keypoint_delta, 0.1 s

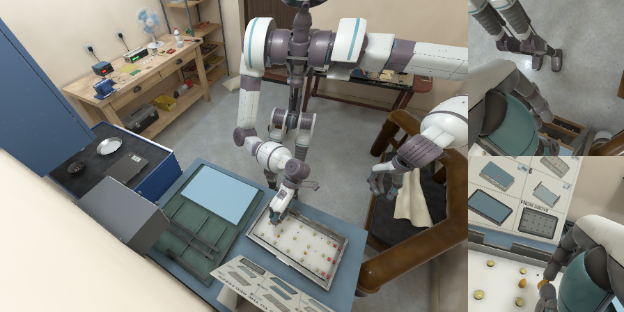R 111 920 412, -6 96 -26, -76 -21 -61, 0, tips 25 44 133, 27 70 136, 9 55 82. L 531 788 452, 7 89 -45, 28 -45 -84, 25, tips 22 -36 153, 30 -81 154, 6 -81 155. Base. Camera 992, -8 74 67, 99 10 0

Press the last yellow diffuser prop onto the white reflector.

R542499471506505529510508524t500503498i501496498m500500501 L500500500499502504501498496t500500500i500500500m500500500 B500500500
